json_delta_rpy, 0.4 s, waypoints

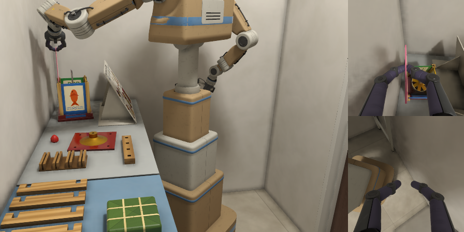R 122 -333 791, 41 -1 -91, 25 -96 12, 21, tips 0 -19 146, 0 19 147. L 575 341 1139, 65 -40 -64, -55 -84 -3, 0, tips 0 7 145, 0 -7 146. Base. Camera -850 1271 1341, 56 -76 -32, -80 -60 2

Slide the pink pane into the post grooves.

{"right": {"position": {"x": 0.0, "y": -0.2, "z": 0.0}, "index": {"index_x": 0.0, "index_y": 0.4, "index_z": 0.0}}, "left": {"position": {"x": 0.4, "y": -0.1, "z": -6.6}, "thumb": {"thumb_x": 0.0, "thumb_y": -15.5, "thumb_z": -7.8}, "index": {"index_x": 0.0, "index_y": 22.9, "index_z": -12.8}}, "base": {"forward": 0.1, "left": 0.0, "turn_left": 0.0}}
